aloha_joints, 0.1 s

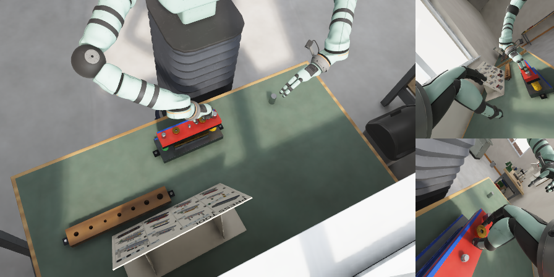R joints 64 61 -92 103 120 -38 -47, 377 -155 126, 0 -1 -100, -3 100 -1, 19, tips 13 17 104, 13 61 105, 6 37 62. L joints 44 61 -54 97 144 -42 -48, 456 126 253, 0 -53 -85, -37 79 -49, 69, tips 13 2 105, 20 -80 105, 5 -81 105. Torso joints 426. Base. Camera 929 -455 1229, -38 23 -89, 44 90 4
[0.775, 1.061, -0.945, 1.700, 2.508, -0.729, -0.833, 0.86, 0.013, 0.002, 0.105, 0.020, -0.080, 0.105, 0.005, -0.081, 0.105, 1.111, 1.066, -1.598, 1.806, 2.095, -0.668, -0.826, 0.24, 0.013, 0.017, 0.104, 0.013, 0.061, 0.105, 0.006, 0.037, 0.062, 0.426, 0.000, 0.000, 0.000]

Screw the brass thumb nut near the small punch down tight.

[0.775, 1.059, -0.944, 1.697, 2.511, -0.733, -0.835, 0.86, 0.012, 0.003, 0.105, 0.020, -0.081, 0.105, 0.005, -0.080, 0.105, 1.086, 0.963, -1.498, 1.643, 2.354, -1.066, -1.168, 0.24, 0.013, 0.017, 0.104, 0.013, 0.061, 0.105, 0.006, 0.037, 0.062, 0.426, 0.000, 0.000, 0.000]
